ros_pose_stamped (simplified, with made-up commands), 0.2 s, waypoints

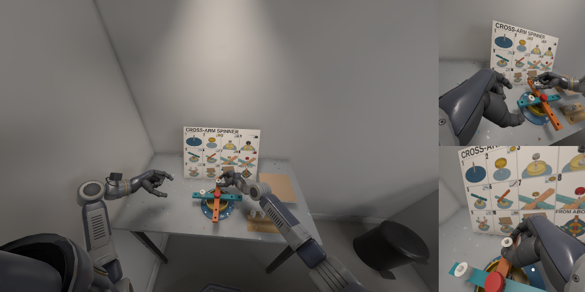R 556 85 82, -5 76 -65, 100 7 0, 9, tips 21 31 124, 17 64 125, 7 45 63, -10 42 56, -22 41 51. L 423 282 193, 8 -80 -59, -100 -10 0, 41, tips 15 -8 125, 15 -85 126, 6 -43 74, -10 -41 66, -21 -39 60. Base. Camera 113 14 710, 75 12 -65, 16 -99 0
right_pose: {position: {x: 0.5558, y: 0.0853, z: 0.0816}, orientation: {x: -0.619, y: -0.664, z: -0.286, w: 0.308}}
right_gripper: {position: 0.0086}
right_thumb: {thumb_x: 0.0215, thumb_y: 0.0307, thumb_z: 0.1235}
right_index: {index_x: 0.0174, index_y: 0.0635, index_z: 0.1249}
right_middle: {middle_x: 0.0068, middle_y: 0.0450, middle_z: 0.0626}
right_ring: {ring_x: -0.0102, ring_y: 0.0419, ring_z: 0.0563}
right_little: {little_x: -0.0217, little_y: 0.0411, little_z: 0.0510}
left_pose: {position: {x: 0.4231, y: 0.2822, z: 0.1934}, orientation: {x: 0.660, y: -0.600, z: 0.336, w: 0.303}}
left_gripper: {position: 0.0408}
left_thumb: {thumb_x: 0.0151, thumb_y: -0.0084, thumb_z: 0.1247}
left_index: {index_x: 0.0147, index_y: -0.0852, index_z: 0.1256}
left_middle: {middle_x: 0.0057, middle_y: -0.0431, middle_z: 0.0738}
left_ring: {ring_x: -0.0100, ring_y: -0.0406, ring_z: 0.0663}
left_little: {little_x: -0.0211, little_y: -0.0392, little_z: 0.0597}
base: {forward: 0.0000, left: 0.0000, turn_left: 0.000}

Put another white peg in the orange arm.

right_pose: {position: {x: 0.5538, y: 0.0856, z: 0.0690}, orientation: {x: -0.622, y: -0.665, z: -0.276, w: 0.308}}
right_gripper: {position: 0.0000}
right_thumb: {thumb_x: 0.0194, thumb_y: 0.0586, thumb_z: 0.1122}
right_index: {index_x: 0.0203, index_y: 0.0351, index_z: 0.1123}
right_middle: {middle_x: 0.0068, middle_y: 0.0451, middle_z: 0.0626}
right_ring: {ring_x: -0.0104, ring_y: 0.0421, ring_z: 0.0562}
right_little: {little_x: -0.0217, little_y: 0.0421, little_z: 0.0510}
left_pose: {position: {x: 0.4244, y: 0.2823, z: 0.1929}, orientation: {x: 0.660, y: -0.600, z: 0.335, w: 0.303}}
left_thumb: {thumb_x: 0.0150, thumb_y: -0.0085, thumb_z: 0.1247}
left_index: {index_x: 0.0147, index_y: -0.0854, index_z: 0.1256}
left_ring: {ring_x: -0.0101, ring_y: -0.0403, ring_z: 0.0659}
left_little: {little_x: -0.0208, little_y: -0.0392, little_z: 0.0598}
base: {forward: 0.0000, left: -0.0001, turn_left: 0.000}
